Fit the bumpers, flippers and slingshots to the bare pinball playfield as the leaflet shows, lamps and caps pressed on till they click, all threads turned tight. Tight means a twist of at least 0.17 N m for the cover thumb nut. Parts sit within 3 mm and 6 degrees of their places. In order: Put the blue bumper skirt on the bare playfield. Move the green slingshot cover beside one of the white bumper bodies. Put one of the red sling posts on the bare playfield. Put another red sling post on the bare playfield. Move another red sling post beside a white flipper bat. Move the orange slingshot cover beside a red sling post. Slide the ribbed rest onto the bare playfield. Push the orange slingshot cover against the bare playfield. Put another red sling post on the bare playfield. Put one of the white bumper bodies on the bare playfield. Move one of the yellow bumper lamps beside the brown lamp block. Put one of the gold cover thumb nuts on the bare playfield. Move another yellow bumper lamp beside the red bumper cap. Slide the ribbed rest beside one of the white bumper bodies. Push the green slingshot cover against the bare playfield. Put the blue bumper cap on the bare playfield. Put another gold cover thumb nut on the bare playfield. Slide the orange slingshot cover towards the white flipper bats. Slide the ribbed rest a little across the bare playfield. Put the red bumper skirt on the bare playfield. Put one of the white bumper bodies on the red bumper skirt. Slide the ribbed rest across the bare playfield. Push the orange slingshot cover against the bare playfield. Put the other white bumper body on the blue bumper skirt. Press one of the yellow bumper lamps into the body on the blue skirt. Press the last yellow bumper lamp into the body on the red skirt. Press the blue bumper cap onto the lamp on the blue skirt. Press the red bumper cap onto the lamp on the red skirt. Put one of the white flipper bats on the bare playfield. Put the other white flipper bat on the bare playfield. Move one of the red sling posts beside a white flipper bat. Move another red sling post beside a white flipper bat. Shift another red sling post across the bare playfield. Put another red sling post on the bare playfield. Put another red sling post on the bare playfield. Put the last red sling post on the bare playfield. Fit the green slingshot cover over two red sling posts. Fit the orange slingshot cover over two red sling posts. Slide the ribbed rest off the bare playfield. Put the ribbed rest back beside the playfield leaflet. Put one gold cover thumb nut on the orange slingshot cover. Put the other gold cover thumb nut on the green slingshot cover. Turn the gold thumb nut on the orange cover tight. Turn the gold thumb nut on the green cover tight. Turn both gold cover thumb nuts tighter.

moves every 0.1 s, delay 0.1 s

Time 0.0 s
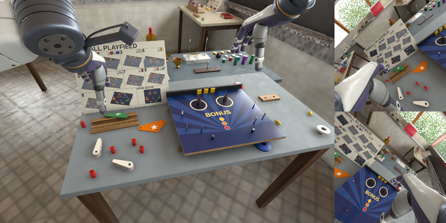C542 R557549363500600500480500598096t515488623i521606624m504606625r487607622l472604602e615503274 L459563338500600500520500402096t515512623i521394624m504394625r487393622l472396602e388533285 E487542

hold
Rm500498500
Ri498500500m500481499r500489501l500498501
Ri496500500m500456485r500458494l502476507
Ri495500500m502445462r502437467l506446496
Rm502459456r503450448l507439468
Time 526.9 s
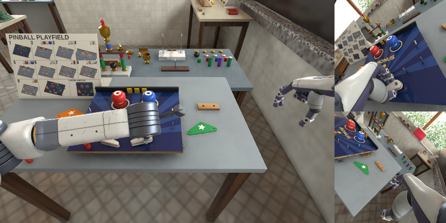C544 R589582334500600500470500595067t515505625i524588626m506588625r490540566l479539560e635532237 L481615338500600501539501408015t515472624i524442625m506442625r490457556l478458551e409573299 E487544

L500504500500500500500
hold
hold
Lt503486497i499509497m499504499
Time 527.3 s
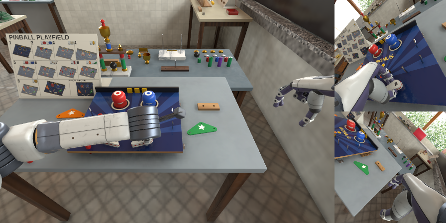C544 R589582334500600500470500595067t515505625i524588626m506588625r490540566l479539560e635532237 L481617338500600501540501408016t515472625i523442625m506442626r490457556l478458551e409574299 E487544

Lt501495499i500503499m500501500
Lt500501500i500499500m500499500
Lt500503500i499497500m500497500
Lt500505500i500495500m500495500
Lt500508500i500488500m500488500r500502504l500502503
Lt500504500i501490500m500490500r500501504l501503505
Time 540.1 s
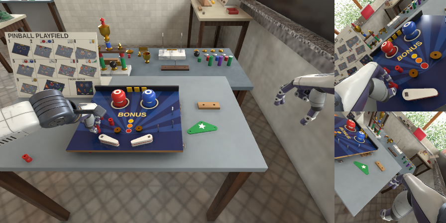C544 R589580334500600500470500595067t515505625i524588626m506588625r490540566l479539560e635532237 L436614349499600502498502400004t516467624i516442625m507455563r490457556l478458551e372564270 E487544

Lt500502500i500498500
Lt500504500i499496500
Lt500507500i499491500m500500502r500501502l500501501
Li499492500m500501506r501503503l501503503
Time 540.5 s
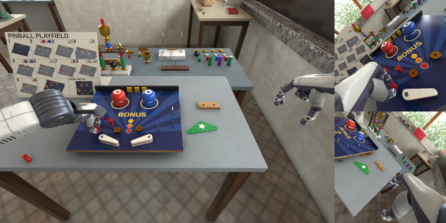C544 R589580334500600500470500595067t515505625i524588626m506588625r490540566l479539560e635532237 L436614349499600502498502400011t515472624i515437626m507455563r490457556l478458551e372564270 E487544

Lt500503500i500495500m500501504r500501505l500501504
Lm500501507r500501503l501501503
Lt500499500r500499505l501500506
Li500501500m500500505r500501505
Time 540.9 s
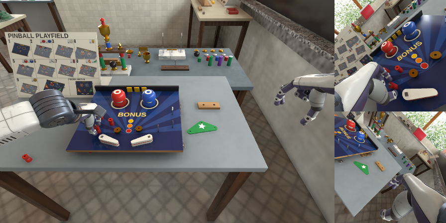C544 R589580334500600500470500595067t515505625i524588626m506588625r490540566l479539560e635532237 L436614349499600502498502400016t515475624i515431626m507456570r490459561l478460555e372564270 E487544

Lr500501505
Lr500500502l500500501
L500497500r500500501
L500492500m500500501
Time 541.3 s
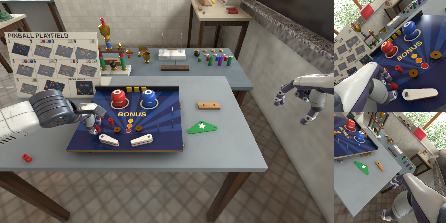C544 R589580334500600500470500595067t515505625i524588626m506588625r490540566l479539560e635532237 L436614349499600502498502400015t515474624i515432626m507456573r490460566l479461559e372564270 E487544

L500481500
L500469500
L505462505
L514464512499500500500
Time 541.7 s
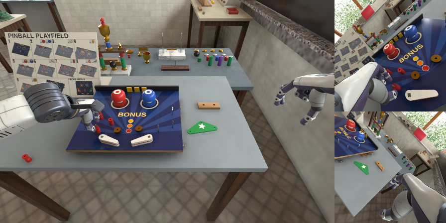C544 R589580334500600500470500595067t515505625i524588626m506588625r490540566l479539560e635532237 L437604350499600502498502400015t515474624i515432626m507456574r490460566l479461559e372560271 E487544

L523475520
L528492525498500500500
L523506521
L513513512e512503513
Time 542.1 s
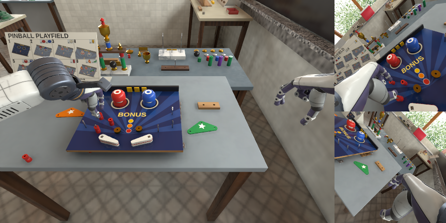C544 R589580333500600500470500595067t515505625i524588626m506588625r490540566l479539560e635532237 L445598357499600500498500400015t515474624i515432626m507456574r490460566l479461559e381558281 E487544

L504512503e503502503
hold
hold
hold
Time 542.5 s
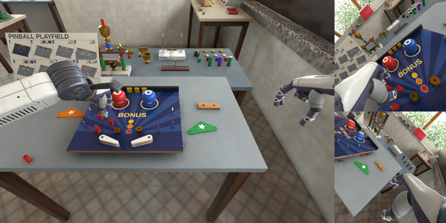C544 R589581334500600500470500595067t515505625i524588626m506588625r490540566l479539560e635532237 L447602358499600500498500400015t515474624i515432626m507456574r490460566l479461559e382559282 E487544

hold
L499506500500500499500
L498514500
L498525500
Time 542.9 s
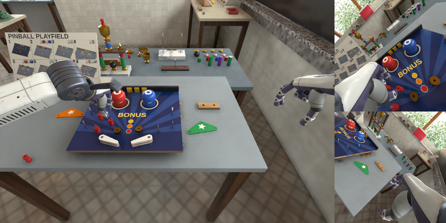C544 R589581334500600500470500595067t515505625i524588626m506588625r490540566l479539560e635532237 L447603358500600500498500400015t515474624i515432626m507456574r490460566l479461559e381560282 E487544

L499529500
L500526499
L500518500
L500509500
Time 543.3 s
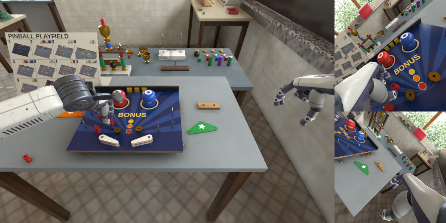C544 R589581333500600500470500595067t515505625i524588626m506588625r490540566l479539560e635532237 L447613358500600500498500400015t515474624i515432626m507456574r490460566l479461559e381565281 E487544

L500503500
hold
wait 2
Lt500495500i500507500
hold
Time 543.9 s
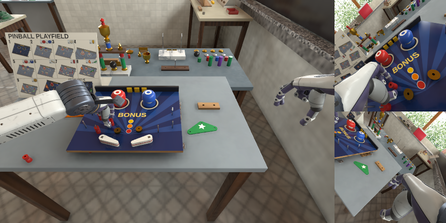C544 R589581334500600500470500595067t515505625i524588626m506588625r490540566l479539560e635532237 L447615358500600500498500400015t515474624i515432626m507456574r490460566l479461559e381566281 E487544

Lt500495500i501507500
Lt500495500i501507500
Lt500495500i501507500
Lt500497499i501505498
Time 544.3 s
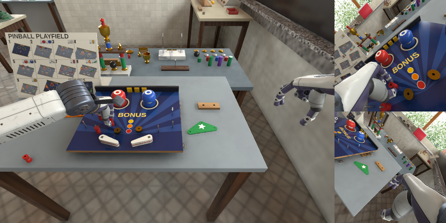C544 R589581334500600500470500595067t515505625i524588626m506588625r490540566l479539560e635532237 L447615358500600500498500400006t515469625i516440627m507456574r490460566l479461559e381566281 E487544

L500501500t500491497i501510496m500500498r500500498l500500499
Lt501485495i502514494m500500497r500500497l501500497
Lm500500497
Lt502484495i503515495m500500497r500500497l501499497
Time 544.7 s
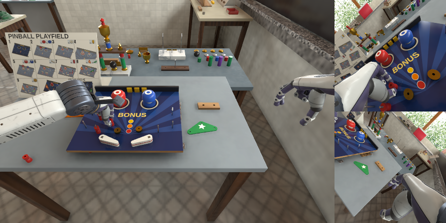C544 R589581333500600500470500595067t515505625i524588626m506588625r490540566l479539560e635532237 L447615358500600500498500400004t515468624i516442626m507456572r490460563l479461557e381566281 E487544

Lm500500497r500500497
Lm500500497l500500498
Lm500500497r500500497l500500498
hold
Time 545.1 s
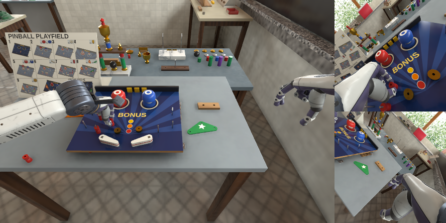C544 R589581334500600500470500595067t515505625i524588626m506588625r490540566l479539560e635532237 L447615358500600500498500400004t516468624i517442626m507456568r490460560l479460554e381566281 E487544

L500499500m500500497r500499497l500499498
L500497500
L500492500m500500497l500499498
L500487500r500499499
